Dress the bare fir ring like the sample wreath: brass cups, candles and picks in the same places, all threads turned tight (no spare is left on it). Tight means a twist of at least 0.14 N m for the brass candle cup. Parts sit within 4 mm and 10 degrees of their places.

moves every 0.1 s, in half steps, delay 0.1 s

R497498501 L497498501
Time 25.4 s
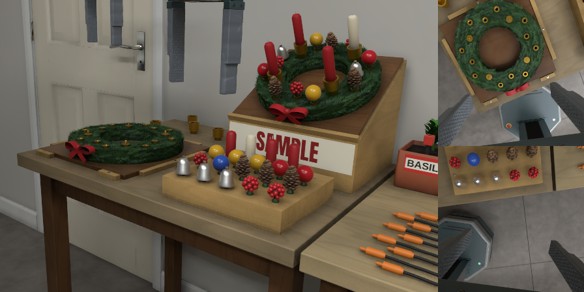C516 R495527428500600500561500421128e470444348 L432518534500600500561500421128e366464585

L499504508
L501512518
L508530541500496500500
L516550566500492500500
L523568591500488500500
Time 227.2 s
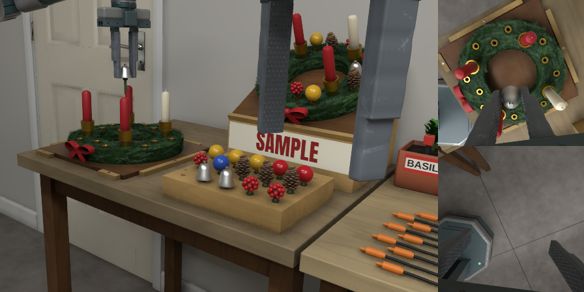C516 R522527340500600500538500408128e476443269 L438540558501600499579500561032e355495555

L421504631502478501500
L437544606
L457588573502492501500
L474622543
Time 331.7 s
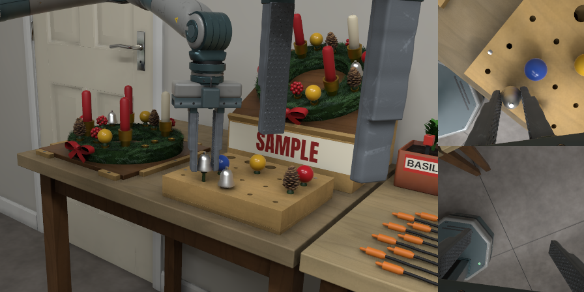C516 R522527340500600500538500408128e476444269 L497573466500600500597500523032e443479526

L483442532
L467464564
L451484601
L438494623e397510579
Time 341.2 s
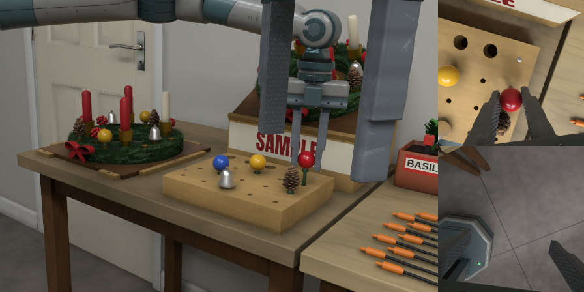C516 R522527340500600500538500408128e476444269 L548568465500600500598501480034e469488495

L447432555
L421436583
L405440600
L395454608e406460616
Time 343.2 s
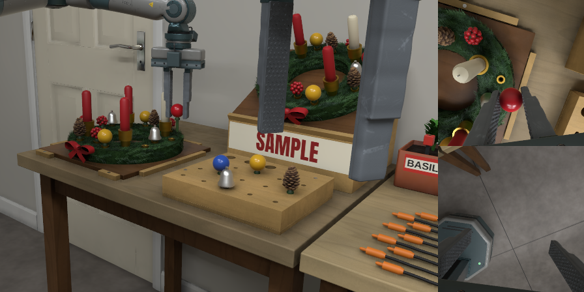C516 R521527340500600500538500408128e476444269 L475564542500600500598500480034e391485553

L482512516500500500500
L493504506
hold
hold
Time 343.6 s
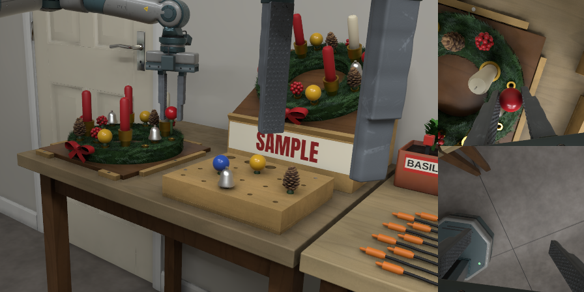C516 R522527340500600500538500408128e476444269 L473566544500600500598500480034e389486554

L498504499
L498512499
L498532499
L498550499
L499560497
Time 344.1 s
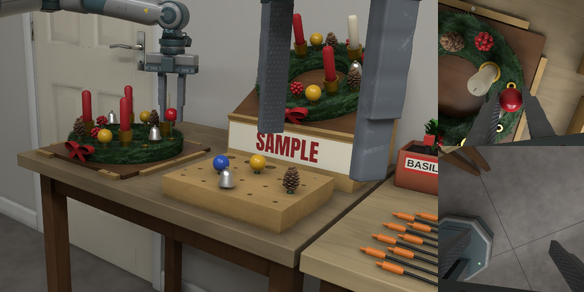C516 R522527340500600500538500408128e476444269 L473569544500600500598500480034e390487554

L499558497
L501540498
hold
hold
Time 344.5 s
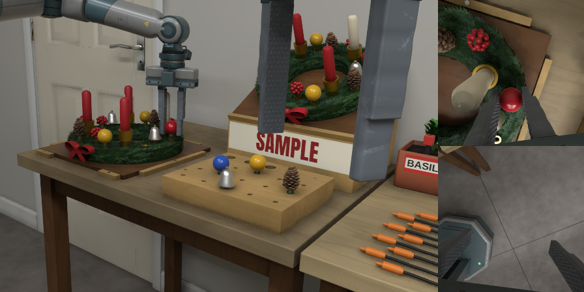C516 R522527340500600500538500408128e476444269 L473577544500600500598500480034e391490554

hold
hold
hold
L498500499500500500512
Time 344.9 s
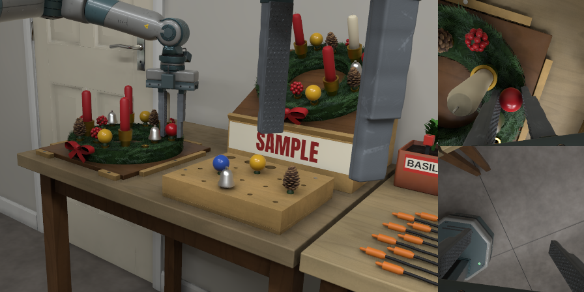C516 R522527340500600500538500408128e476444269 L473577544500600500598500480034e391490554

hold
hold
hold
L498490499
L498476499e501486498
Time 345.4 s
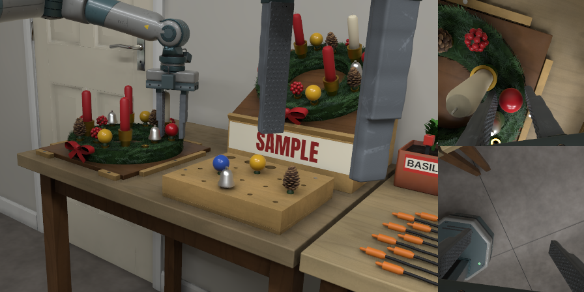C516 R522527340500600500538500408128e476444269 L473578544500600500598500480046e391491554

L499446497e499476497
L499412497e495462496
L514400478501502498500
L539416443500508500500
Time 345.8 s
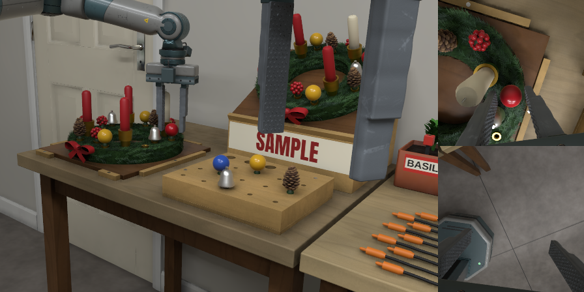C516 R522527340500600500538500408128e476444269 L473572544500600500598500480046e390488554

L563446408500516500500
L580472385500524500500
L588488373500528500497e616474460
L589498369500530500500
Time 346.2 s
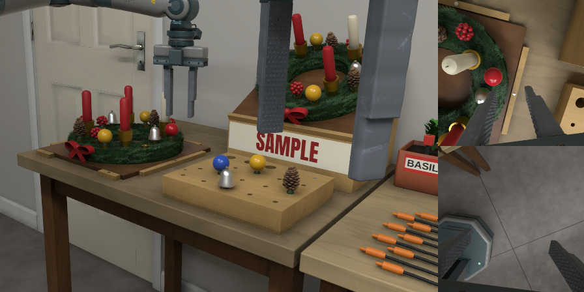C516 R522527340500600500538500408128e476444269 L481561533500600500597500474046e398482551

L590500367500530500500
L590500367498532499500
L593500366498532499500
L593502366498532499500e623496426
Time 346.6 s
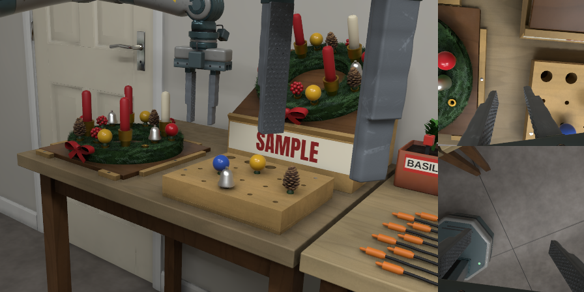C516 R522527340500600500538500408128e476444269 L497561511500600500590500457043e422480542

L593502366499532497500e623494417
L592502368501532498500e619498411
L590500367501532498500e614506406
L590500367500532500500e614512398
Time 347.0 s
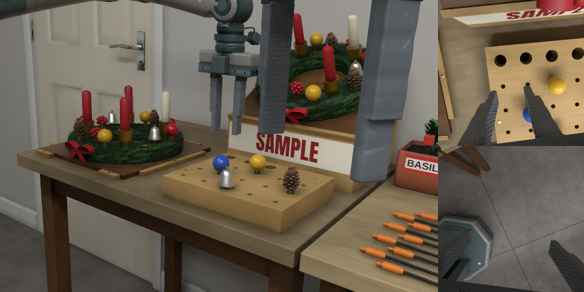C516 R522527340500600500538500408128e476444269 L512562491500600500582500442043e440479529

L592500368498532499500e607514392
L592502368498532499500
L589502374499530497500
L585500378499526497500
